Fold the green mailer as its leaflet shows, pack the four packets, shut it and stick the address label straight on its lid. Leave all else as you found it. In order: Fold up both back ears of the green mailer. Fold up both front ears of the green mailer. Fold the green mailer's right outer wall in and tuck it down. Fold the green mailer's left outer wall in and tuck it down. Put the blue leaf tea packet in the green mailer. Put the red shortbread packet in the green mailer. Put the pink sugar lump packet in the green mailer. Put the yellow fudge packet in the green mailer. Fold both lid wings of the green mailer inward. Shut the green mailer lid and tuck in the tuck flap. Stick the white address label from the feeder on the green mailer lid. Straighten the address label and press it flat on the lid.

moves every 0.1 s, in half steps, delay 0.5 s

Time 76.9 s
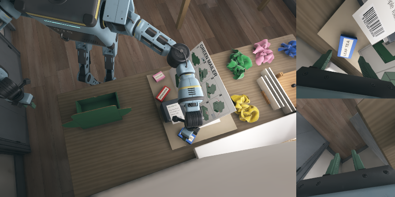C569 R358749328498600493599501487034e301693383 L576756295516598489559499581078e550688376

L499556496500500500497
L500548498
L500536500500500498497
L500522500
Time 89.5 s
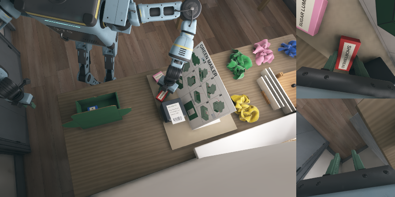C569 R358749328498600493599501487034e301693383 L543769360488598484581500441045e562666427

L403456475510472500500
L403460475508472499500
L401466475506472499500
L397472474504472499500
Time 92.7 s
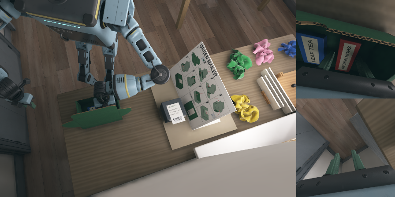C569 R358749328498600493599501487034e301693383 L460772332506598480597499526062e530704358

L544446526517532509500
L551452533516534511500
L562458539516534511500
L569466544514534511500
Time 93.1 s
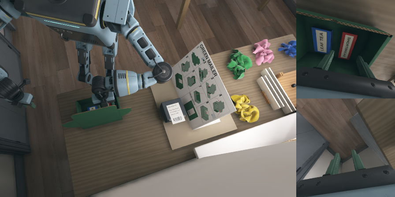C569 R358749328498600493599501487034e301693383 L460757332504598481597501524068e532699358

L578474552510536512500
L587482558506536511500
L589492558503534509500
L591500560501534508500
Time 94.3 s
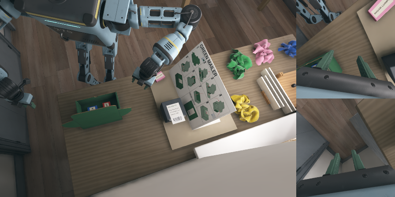C569 R358749328498600493599501487034e301693383 L507742364480598506586521453068e563670417

L561540557477532492500e467488575
L548538549479528492500
L527524529487518494500
hold
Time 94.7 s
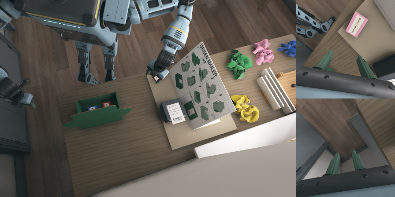C569 R358749329498600493599501487034e301693383 L526748378479598501572516433068e559662441

hold
hold
L494522501500500500497
L489546502500500500496
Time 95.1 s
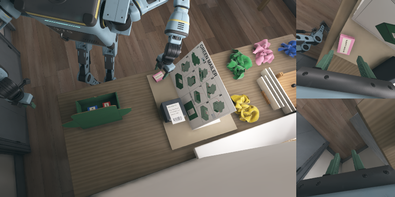C569 R358749329498600493599501487034e301693383 L538756390482598490556501417068e552659458

L494554501500500500497e516528476
L498548500
L500534500500500500497
L500522500
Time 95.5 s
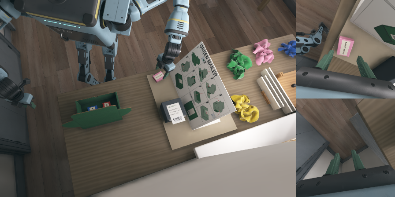C569 R358749328498600493599501487034e301693383 L538757390483598489555500417068e551658459

L500510500500500500497
hold
hold
L500500500500500500497
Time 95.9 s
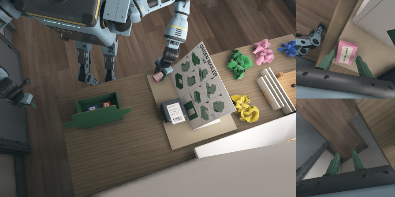C569 R358749328498600493599501487034e301693383 L537768390483598489555500417059e555663454

hold
L500500500500500500497
hold
L500500500500500500497
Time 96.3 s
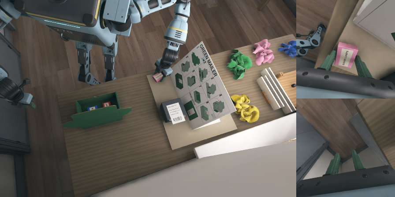C569 R358749328498600493599501487034e301693383 L537770390483598489555500417056e556664453

hold
hold
hold
L500496500
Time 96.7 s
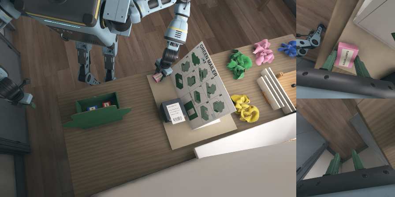C569 R358749328498600493599501487034e301693383 L537770390483598489555500417050e556664453

L500482500
L496470497502498500500
L477462478510486504500e504498487
L457460454517476505500e519512459
L443460441520472503500e527520436
L434460438520470501500e528524422
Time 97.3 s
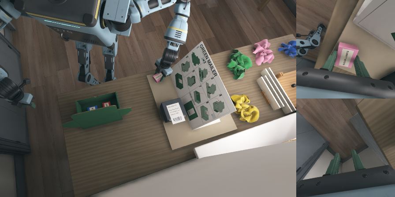C569 R358749328498600493599501487034e301693383 L537770390483598489555500417048e556664453

L428462437518468501500e525528411
L424466436514468498500e521532402
L420468435513468498500e516534395
L417474437511468498500e507536390
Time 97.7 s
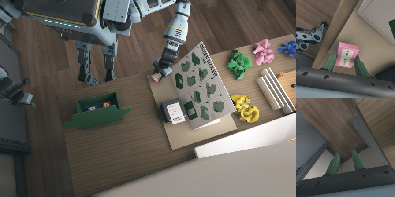C569 R358749329498600492599501487034e301693383 L532762385482598494563507423048e557663450

L417476437507468495500
L417480439505468495500
L413482438501466494500
L413486438499466492500
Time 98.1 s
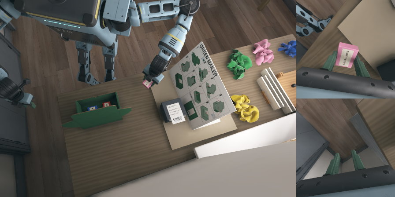C569 R358749328498600493599501487034e301693383 L517754371483598503579516441048e562669431

L415490441497464491500
L416494443493464491500e448518390
L421498450491466492500e440512400
L427502455487466492500
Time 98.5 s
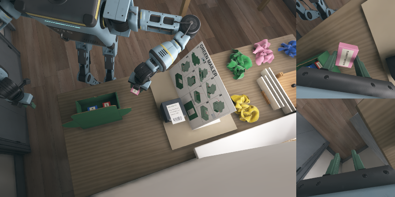C569 R358749328498600493599501487034e301693383 L499748357486599505591515462048e562677405

L434508460485466491500
L441510465485466493500
L448514471483468493500
L457516476483472493500
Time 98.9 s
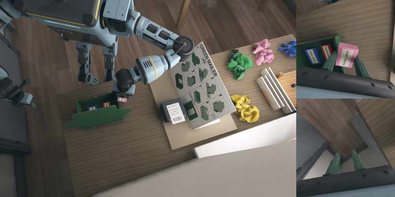C569 R358749328498600493599501487034e301693383 L480747344492600500599508487048e553683379

L474510485489482496500
hold
hold
L500500502500500502500
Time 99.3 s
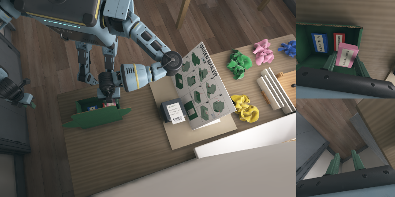C569 R358749328498600493599501487034e301693383 L465748335500599489599501513048e539686361

hold
hold
R496456513 L500532500
R492420525 L500564500
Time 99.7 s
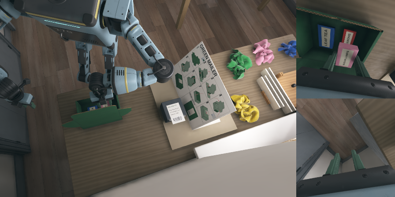C569 R358749328498600493599501487034e301693383 L459750331506598480597499526048e532689355

R495438519 L502572500e492526501
L500562500
R500500500 L500546500
L500530500500500500517
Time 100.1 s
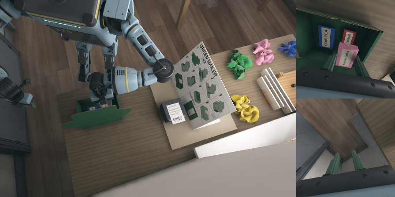C569 R358749328498600493599501487034e301693383 L459750331505598480597500526048e532689355

L500516500
hold
hold
L500496500
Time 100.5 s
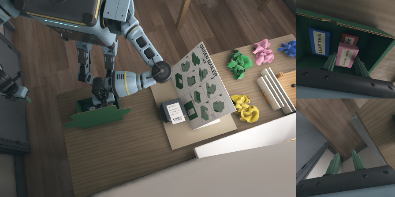C569 R357738332498600492599501487034e298688385 L459764332505598480597500526048e531695356

L500476500
L500452500
L500430500
L504418501e509458497
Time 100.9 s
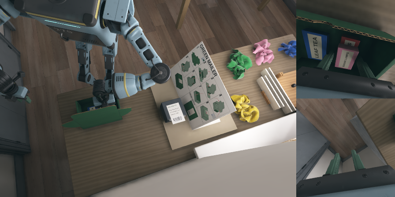C569 R357738332498600493599501487034e298688385 L459769332506598480597500526065e530697356

L525414506
L549414512
R500498500 L562418517
L566422517502500500500
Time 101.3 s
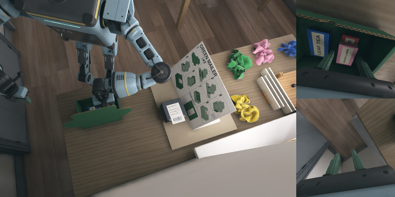C569 R357738332498600493599501487034e298688385 L459763332505598480597500526065e531695356

L568428516
L572432517
L578436519
L581438522502498500500
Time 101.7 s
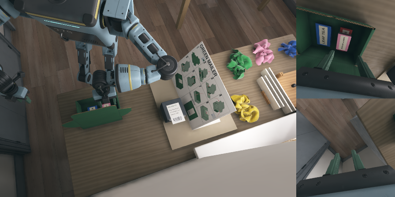C569 R357738332498600493599501487034e298688385 L465745333505598480597500526065e537685359

L582442520
L584444521
L584444521502500498500
L584444521
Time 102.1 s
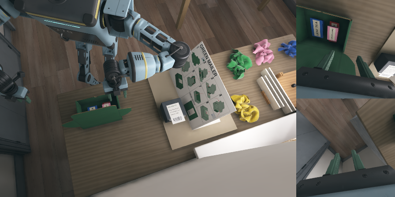C569 R357738332498600493599501487034e298688385 L480728337505598481597500526065e550678373

L584442521
L584444521
L582442520502498500500e508510548
L574444519
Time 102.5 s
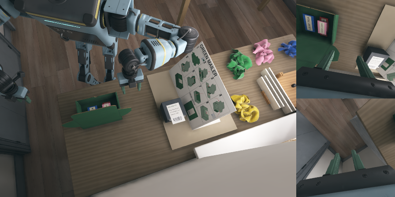C569 R357738332498600493599501487034e298688385 L498715341504598482596501527065e559675393

L545464512
L514490502
hold
R500500500
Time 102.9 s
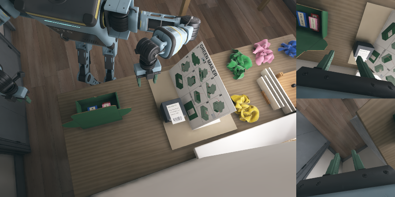C569 R357738332498600493599501487034e298688385 L516702346505598482596500527065e563675409

L500500500
hold
hold
R500498500
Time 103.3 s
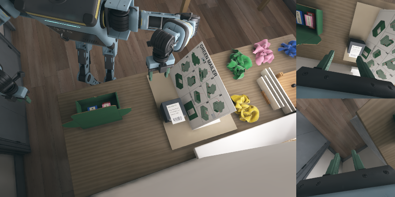C569 R357738332498600493599501487034e298688385 L527694349504599483596500527065e563676414

hold
hold
hold
B499501500
B498503500
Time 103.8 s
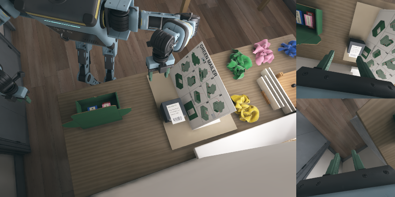C569 R357738332498600493599501487034e298688385 L527694349505599484596500527065e563676414

R502500500 B496507501
B494511501
B492515501
B489518501
B487521502
B486525502
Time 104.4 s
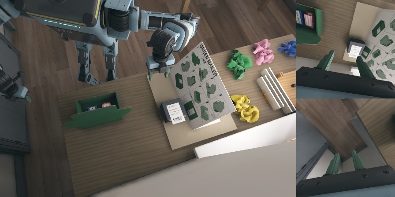C569 R358738332498600493599501487034e299688385 L527694349505599484596500527065e564676414

B484527502
B483530502
B482532502
B480534503
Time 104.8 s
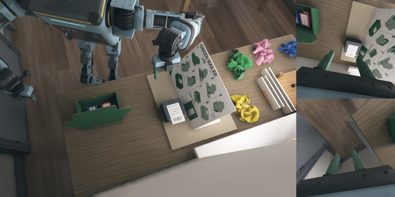C569 R365738334498600493599501488034e306688387 L534694351505599484596500528065e571676417

B479535503
B479536503
B479537503
B478538503
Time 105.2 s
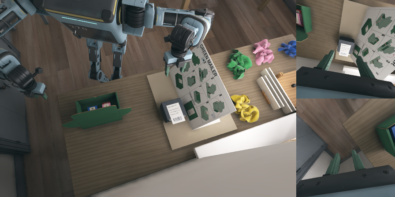C569 R379738338498600493599501488034e319688391 L548694357505599484596500528065e584676422

B478538502
B478538502
B478537503
B479535503
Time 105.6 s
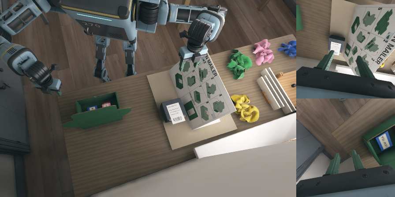C569 R397738344498600492599501489034e337688396 L566694364505599484596500529065e601676429

B480534503
B481533502
B482531502
B484528502
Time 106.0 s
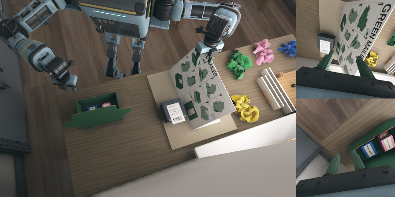C569 R416738350498600492599501490034e356688401 L585694371505599484595500530065e620676437

B486525502
B487522502
B489519502
B491516501
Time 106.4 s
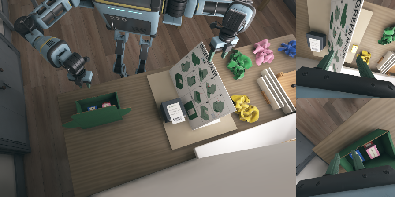C569 R433738356498600492600501491034e373688407 L602694379505599484595500531065e636676445

B493513501
B495508501
B497504500
hold
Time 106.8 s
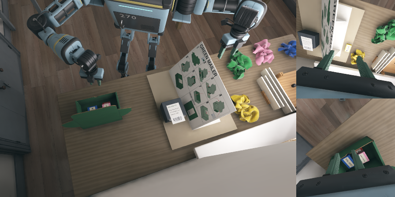C569 R446738360498600492600501492034e386688411 L615694384505599484595500531065e649676450

hold
hold
hold
hold
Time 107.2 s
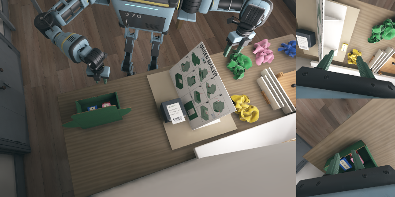C569 R453738362498600492600502492034e392688413 L622694387505599484595500532065e655676453

hold
hold
L512534480499502504500
L525568460497504508500
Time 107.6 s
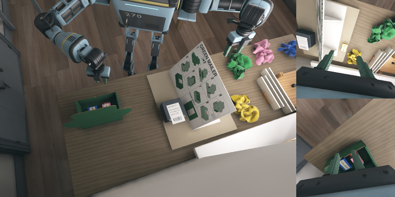C569 R453738363498600492600501492034e392688413 L621694387505599484595500532065e655676453

L531578452497504508500
L531576451497502506500
L529576448497502504500
L527576448495504503500
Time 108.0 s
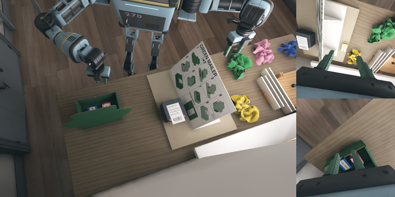C569 R453738363498600492600501492034e392688413 L622695386505598483595501531065e655676453

L525578448
L523578447498502500500
L519578448498502498500
L517580450497502495500
